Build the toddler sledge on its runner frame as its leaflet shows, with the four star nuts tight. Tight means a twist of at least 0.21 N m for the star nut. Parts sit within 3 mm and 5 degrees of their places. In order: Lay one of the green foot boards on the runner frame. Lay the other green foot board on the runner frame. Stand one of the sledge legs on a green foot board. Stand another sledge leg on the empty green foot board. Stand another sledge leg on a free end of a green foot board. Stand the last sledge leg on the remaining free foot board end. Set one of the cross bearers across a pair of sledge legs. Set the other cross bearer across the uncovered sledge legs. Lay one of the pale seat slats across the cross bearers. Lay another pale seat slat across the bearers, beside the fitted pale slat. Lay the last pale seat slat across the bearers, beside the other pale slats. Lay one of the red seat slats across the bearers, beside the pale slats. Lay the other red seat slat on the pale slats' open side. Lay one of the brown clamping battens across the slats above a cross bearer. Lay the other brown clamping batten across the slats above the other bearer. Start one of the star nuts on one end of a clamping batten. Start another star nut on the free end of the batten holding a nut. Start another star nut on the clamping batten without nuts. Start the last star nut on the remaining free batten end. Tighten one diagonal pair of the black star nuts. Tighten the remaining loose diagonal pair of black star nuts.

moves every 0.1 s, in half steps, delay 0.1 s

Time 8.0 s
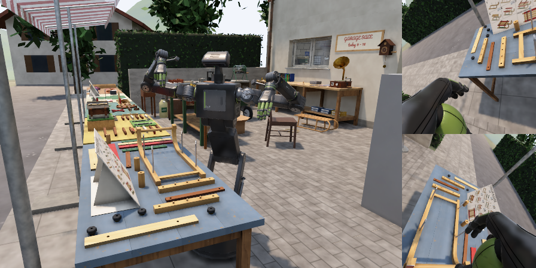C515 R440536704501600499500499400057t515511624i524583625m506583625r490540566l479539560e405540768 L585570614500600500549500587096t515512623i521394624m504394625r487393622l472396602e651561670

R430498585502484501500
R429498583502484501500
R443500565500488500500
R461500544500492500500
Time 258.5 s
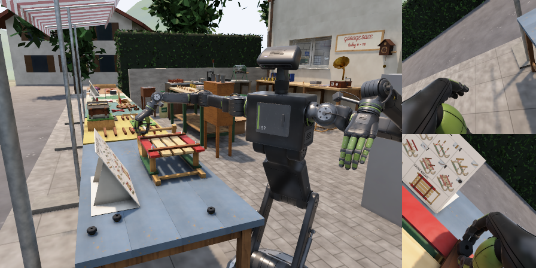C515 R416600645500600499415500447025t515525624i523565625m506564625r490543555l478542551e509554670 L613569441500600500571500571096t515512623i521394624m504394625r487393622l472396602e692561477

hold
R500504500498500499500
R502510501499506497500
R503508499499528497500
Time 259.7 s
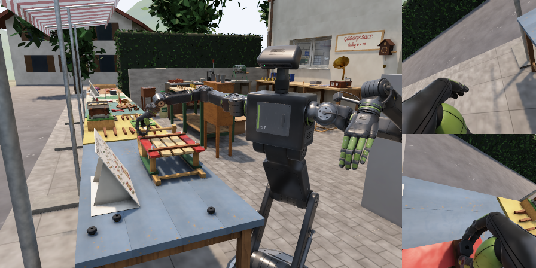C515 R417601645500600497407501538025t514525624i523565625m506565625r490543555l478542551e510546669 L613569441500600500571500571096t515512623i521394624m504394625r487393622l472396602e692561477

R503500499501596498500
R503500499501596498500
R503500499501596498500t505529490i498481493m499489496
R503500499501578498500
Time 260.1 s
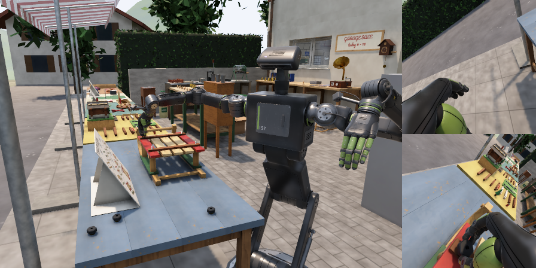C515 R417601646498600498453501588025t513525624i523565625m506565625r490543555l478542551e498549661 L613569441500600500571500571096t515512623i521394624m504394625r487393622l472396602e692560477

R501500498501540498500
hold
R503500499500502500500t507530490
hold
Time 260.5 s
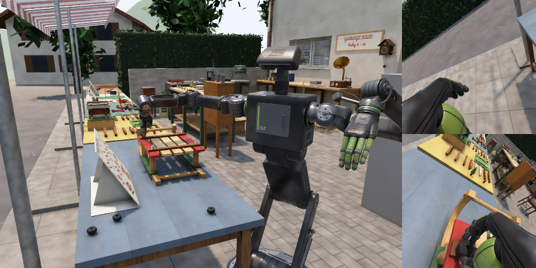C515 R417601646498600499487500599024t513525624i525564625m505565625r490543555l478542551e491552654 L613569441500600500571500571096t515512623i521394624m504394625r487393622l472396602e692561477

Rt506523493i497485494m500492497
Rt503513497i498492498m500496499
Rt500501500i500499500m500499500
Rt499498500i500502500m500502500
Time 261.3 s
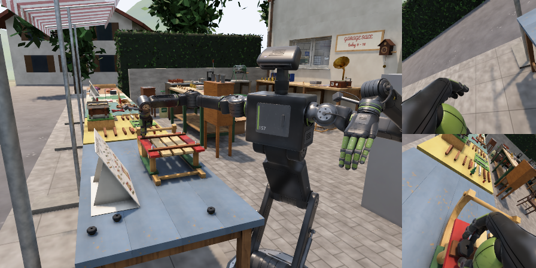C515 R417602646498600499487500599034t513521624i525569626m505570625r490543556l478541551e491552654 L613569441500600500571500571096t515512623i521394624m504394625r487393622l472396602e692561477

Rt501499500i499503500r500499506l501499505
Rt501501500r500499503
Ri500499500r500500502l500500503
R500490500r500500502l500500502
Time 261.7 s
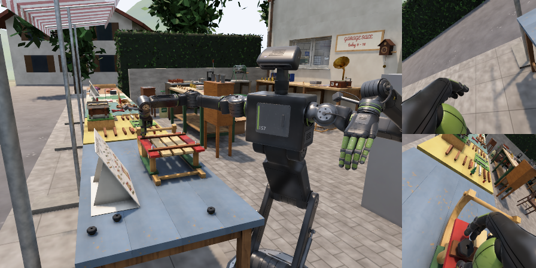C515 R417602645498600499487500599045t514516624i524577626m506576625r490540562l478540557e491552654 L613569441500600500571500571096t515512623i521394624m504394625r487393622l472396602e692561477

R500474500r500500502
R504464498r500500502
R507464493500496500500r500500502l501500501
R515472481500490500500
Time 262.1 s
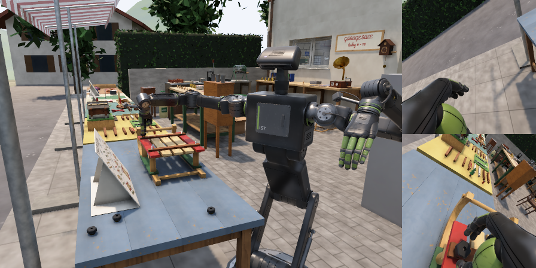C515 R417598645498600499487500599045t515517624i524576626m506576625r490540565l478540559e491552654 L613569441500600500571500571096t515512623i521394624m504394625r487393622l472396602e692560477

R527484463500484500500l500499501
R538494441500476500500
R549498425500468500500
R557498418498464499500
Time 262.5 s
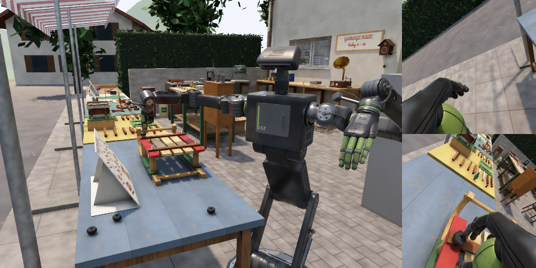C515 R422594638498600499476500597045t515517624i524576626m506576625r490540566l478539560e493551656 L613569441500600500571500571096t515512623i521394624m504394625r487393622l472396602e692560477

R558498416498462499500
R556498415501462498500
R556498415501462498500
R556498415498462499500
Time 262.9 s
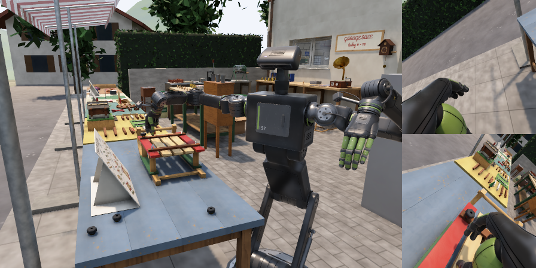C515 R434594620498600499450500587045t515517624i524576626m506576625r490540566l478539560e495550658 L613569441500600500571500571096t515512623i521394624m504394625r487393622l472396602e692560477

R556498415498462499500
R554498414498462499500
R554498414501464498500
R555498416501464498500
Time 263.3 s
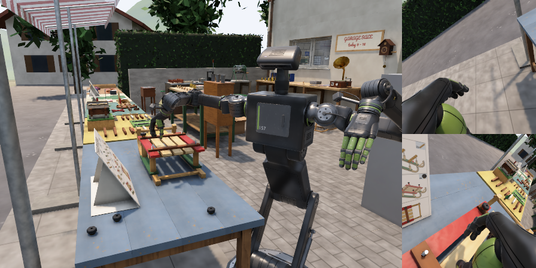C515 R446594601499600498427500569045t515517624i524576626m506576625r490540566l478539560e493551656 L613569441500600500571500571096t515512623i521394624m504394625r487393622l472396602e692560477

R555500416498462499500
R555498416498462499500
R555498416500462500500e463512447
R556498415500462500500e464508443
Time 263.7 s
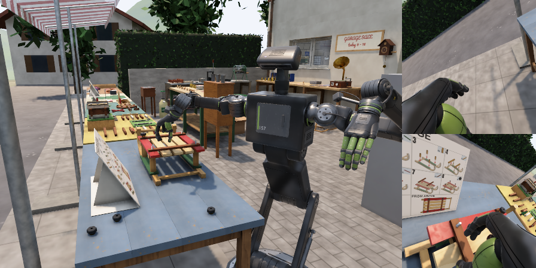C515 R458594583500600498411501546045t515517624i524576626m506576625r490540566l478539560e486554648 L613569441500600500571500571096t515512623i521394624m504394625r487393622l472396602e692560477

R556498415500462500500e464508438 Le500496500
R555500416501464498500e465510429
R555498416501464498500
R555498416498462499500
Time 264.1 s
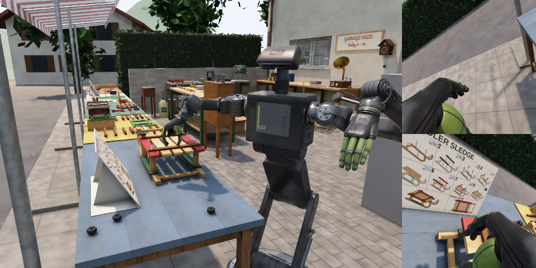C515 R470594564500600499402500520045t515517624i524576626m506576625r490540566l478539560e478556634 L613570441500600500571500571096t515512623i521394624m504394625r487393622l472396602e692561477

R557498418498462499500e478504421
R557498418500462500500e481484420
R555498416500462500500e487466422 Le498502499
R554498418500464500500e491464422
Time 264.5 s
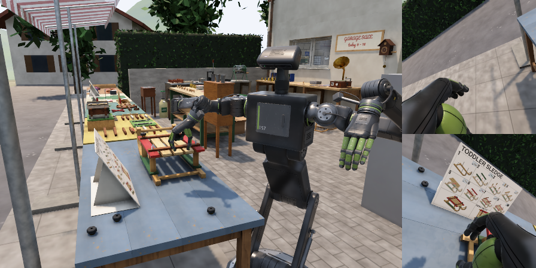C515 R482594546501600500400501492045t515517624i524576626m506576625r490540566l478539560e473556616 L613570441500600500571500571096t515512623i521394624m504394625r487393622l472396602e692561477

R555498419500464500500e495480420
R555498419498462499500e502492420
R555502419498462499500e504498424
R554506418498462499500e509502424
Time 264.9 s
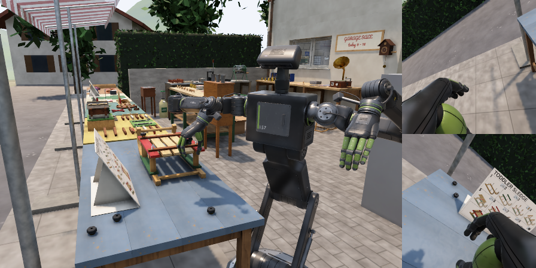C515 R494594527501600500407501464045t515517624i524576626m506576625r490540566l478539560e472551598 L613570441500600500571500571096t515512623i521394624m504394625r487393622l472396602e692561477

R554516418498462499500e513508425
R553534423500464500500e513520429
R548550426499468502500e515528438
R541568438497472501500
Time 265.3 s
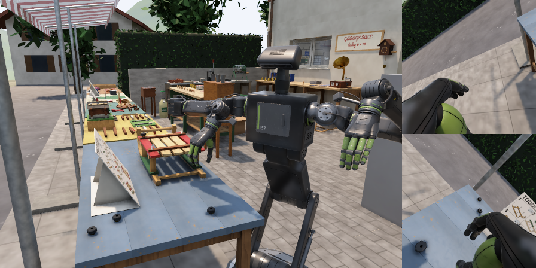C515 R506598509501600501420502440045t515517624i524576626m506576625r490540566l478539560e474553582 L613570441500600500571500571096t515512623i521394624m504394625r487393622l472396602e692561477

R531586453498478499500
R520594470498484499500
R510596485
R503584495497496501500
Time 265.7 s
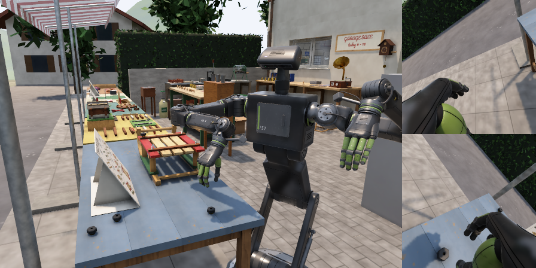C515 R513616498501600501432502427045t515517624i524576626m506576625r490540566l478539560e478563573 L613570441500600500571500571096t515512623i521394624m504394625r487393622l472396602e692561477

R502562501
R498536503
R498514503
hold
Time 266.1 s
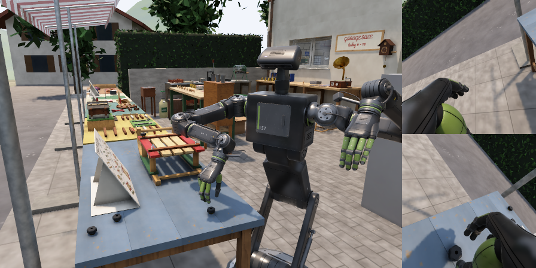C515 R514630497501600500433501426045t515517624i524576626m506576625r490540566l478539560e479571573 L613570441500600500571500571096t515512623i521394624m504394625r487393622l472396602e692561477

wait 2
R501498503
R499498504
R500498507
hold
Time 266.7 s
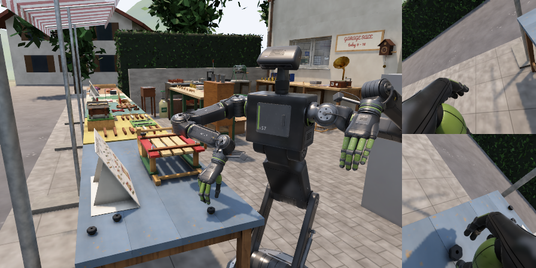C515 R514630497501600500433501426045t515517624i524576626m506576625r490540566l478539560e479571573 L613570441500600500571500571096t515512623i521394624m504394625r487393622l472396602e692561477

hold
hold
R499512502
R499526502
R498542503500498500500
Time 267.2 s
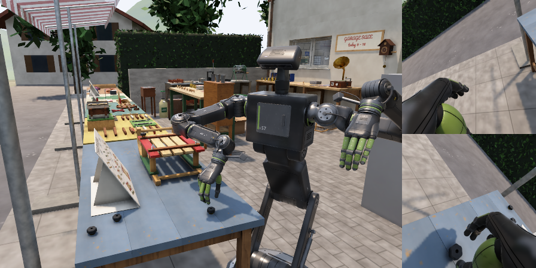C515 R513631497501600500433501426045t515517624i524576626m506576625r490540566l478539560e479572574 L613570441500600500571500571096t515512623i521394624m504394625r487393622l472396602e692561477

R496548502
R498542503
R498528503500500500500
R501514503
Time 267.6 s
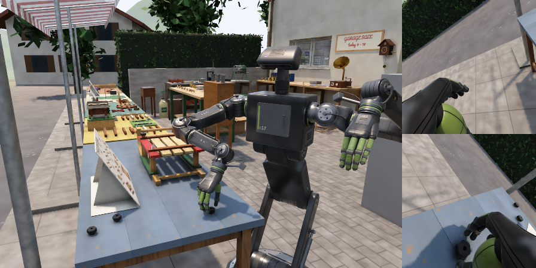C515 R513641497501600501433501425045t515517624i524576626m506576625r490540566l478539560e480577574 L613570441500600500571500571096t515512623i521394624m504394625r487393622l472396602e692561477

hold
hold
hold
Rt500505500i500494500m500495500
hold
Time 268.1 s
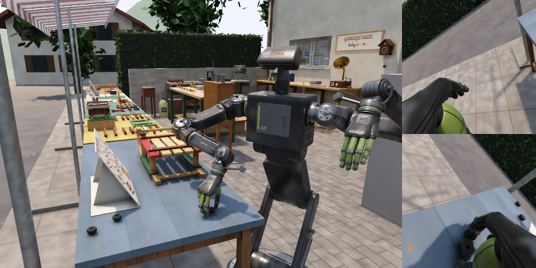C515 R513643497501600501434501425044t515517624i524576626m506576625r490540566l478539560e481578574 L613570441500600500571500571096t515512623i521394624m504394625r487393622l472396602e692561477

Rt500505500i500494500m500495500
Rt500504500i500494500m500495500
Rt500504500i500494500m500495500
Rt500504500i500494500m500495500
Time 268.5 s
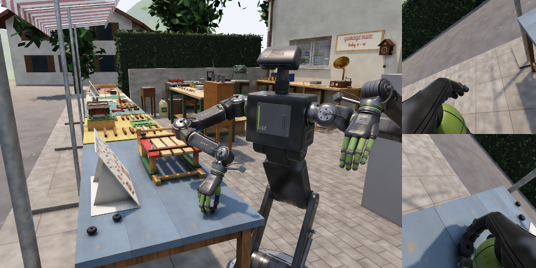C515 R513643497501600501434501425031t515523624i524568626m506569625r490540566l478539560e481578574 L613570441500600500571500571096t515512623i521394624m504394625r487393622l472396602e692561477

Rt500499500i500499500m500495500
Rt500502500i499497500m500499500
Rt501514497i499493498m500495498r500500499l501501499
Rt502526492i498487496m499491496r500500497l501500497
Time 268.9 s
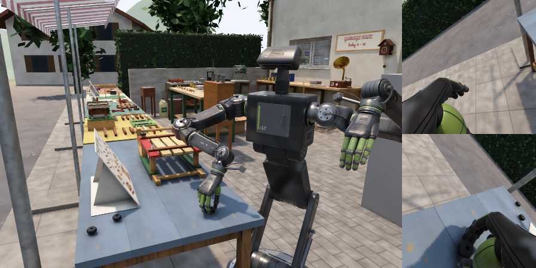C515 R513643497501600501434501425029t515522625i524565626m506566626r490540566l478539560e481578574 L613570441500600500571500571096t515512623i521394624m504394625r487393622l472396602e692561477

Rt503533488i498484494m499486494l501500497
Rr500500497l501500497
R499490502t504531489i497483494m500485494r500500497l501500497
R499474502r500500497e495480497
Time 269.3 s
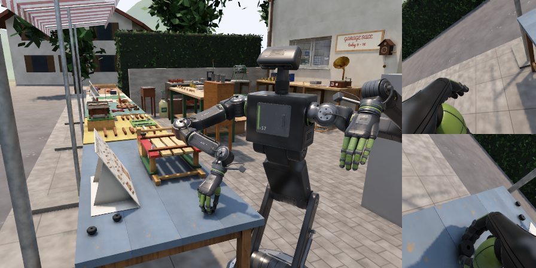C515 R513643497501600501434501425024t514526624i524564626m506566625r490540562l479539556e481578574 L613570441500600500571500571096t515512623i521394624m504394625r487393622l472396602e692561477

R501450503r500500497l500500498
R501424503
R501404503r500501497l500501498
R501394503e491446496
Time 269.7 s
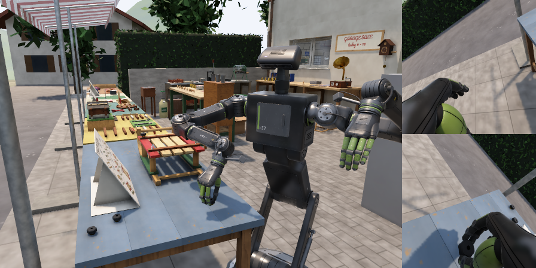C515 R513630497501600500434501425025t514526624i524564626m507566625r490540559l479539554e479573574 L613570441500600500571500571096t515512623i521394624m504394625r487393622l472396602e692561477

R501390503e492436495
R501388503m499485493r499501499l500501499
R501392503
R501396503
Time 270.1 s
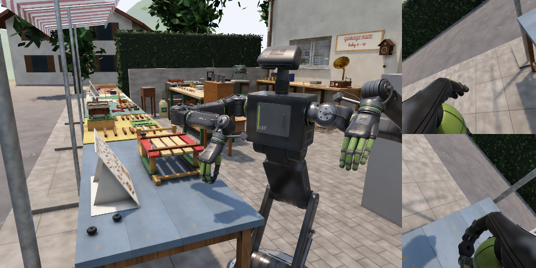C515 R513607497501600500434501425025t514525624i524564626m507566625r490541557l479541552e477560573 L613570441500600500571500571096t515512623i521394624m504394625r487393622l472396602e692561477

R501414503t505532488r500501499l500501499
R501438503
R501464503e501476498
R501484503
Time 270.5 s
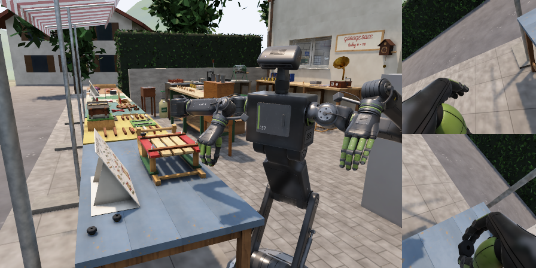C515 R513591497501600501434501425025t515526624i524564626m507565625r490542556l478542551e477552573 L613570441500600500571500571096t515512623i521394624m504394625r487393622l472396602e692561477

hold
hold
hold
B500500496
B501500489
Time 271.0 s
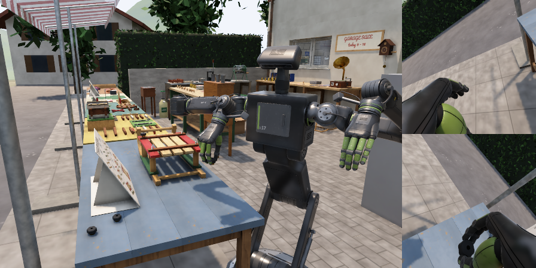C515 R513590497501600501434501425024t515526624i524564626m507565625r490542556l478542551e477550573 L613570441500600500571500571096t515512623i521394624m504394625r487393622l472396602e692561477

B502500481
B504500473
B505500466
B505501458
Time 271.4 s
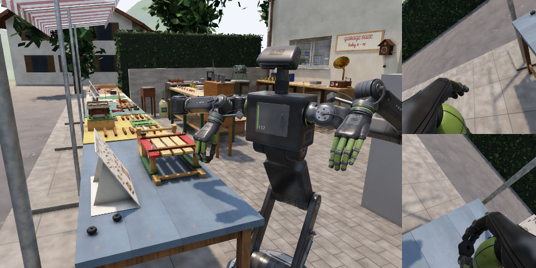C515 R508590502501600501429501430024t515526624i524564626m507565625r490542556l478542551e477550578 L603570439500600500575500566096t515512623i521394624m504394625r487393622l472396602e686561471

B505501451
B506500445
B507500440
B508500434
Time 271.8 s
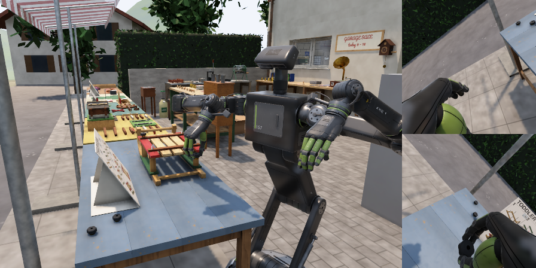C515 R496590515501600501419501441024t515526624i524564626m507565625r490542556l478542551e477550594 L581570438500600500584500554096t515512623i521394624m504394625r487393622l472396602e669561458

B509500429
B509500426
B509501422
B509500419
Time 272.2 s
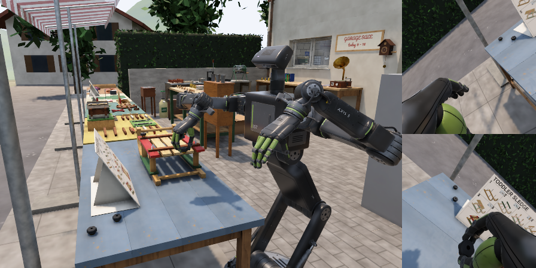C515 R483590536501600500408501460024t515526624i524564626m507565625r490542556l478542551e481550616 L550570443500600500594500534096t515512623i521394624m504394625r487393622l472396602e641561444

B510500417
B510500417
B510500416
R501498503 B510500416
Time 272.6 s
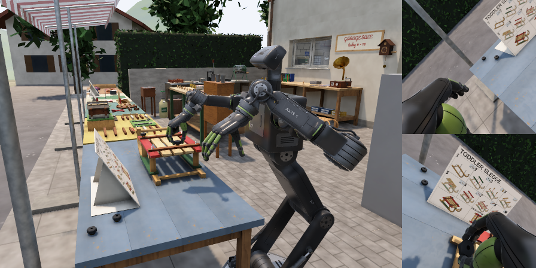C515 R474590563501600500401501484024t515526624i524564626m507565625r490542556l478542551e493550641 L516570456500600500599500510096t515512623i521394624m504394625r487393622l472396602e605561434

B510500418
B509500420
B509500422
B508501425
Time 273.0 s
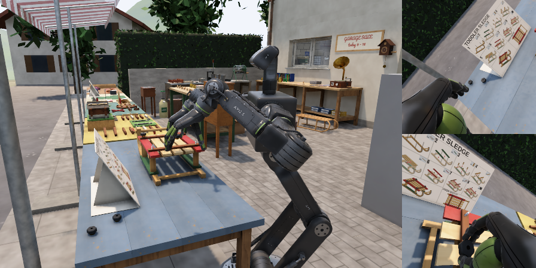C515 R472590591501600500400501509024t515526624i524564626m507565625r490542556l478542551e509550662 L486570477500600500599500485096t515512623i521394624m504394625r487393622l472396602e567561434

B508501430
B508500435
B507500440
B506500446
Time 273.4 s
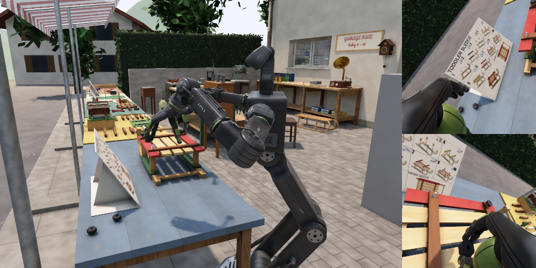C515 R476590614501600500404501529024t515526624i524564626m507565625r490542556l478542551e528550677 L467570500500600500594500465096t515512623i521394624m504394625r487393622l472396602e535561442

B506500452
B505500459
B504501466
B503501474
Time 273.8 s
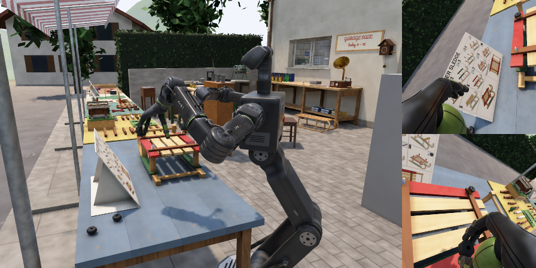C515 R481590629501600499409501542024t515526624i524564626m507565625r490542556l478542551e542550684 L456570517500600500588500453096t515512623i521394624m504394625r487393622l472396602e515561451

B502500482
B501500490
hold
hold
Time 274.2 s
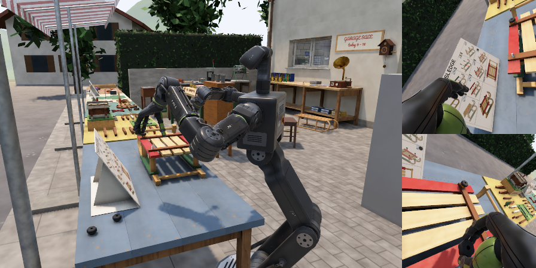C515 R483590634501600499411501546024t515526624i524564626m507565625r490542556l478542551e548550687 L453570523500600500586500449096t515512623i521394624m504394625r487393622l472396602e507561455

hold
hold
hold
R502494508
R498488518
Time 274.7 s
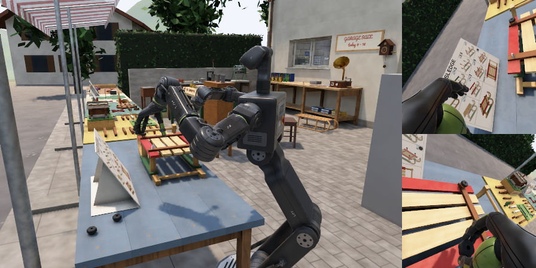C515 R483590634501600500411501546024t515526624i524564626m507565625r490542556l478542551e548550687 L453570523500600500586500449096t515512623i521394624m504394625r487393622l472396602e507561455

R490490537500502500500
R484494557
R478498577500502500500
R476498587499504502500
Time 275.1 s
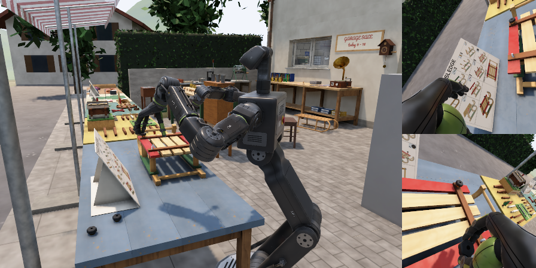C515 R481589641501600500412501547024t515526624i524564626m507565625r490542556l478542551e551550689 L453570523500600500586500449096t515512623i521394624m504394625r487393622l472396602e507561455

R475498589
R476500584502502501500
R480510571502502501500
R485520552e514504507
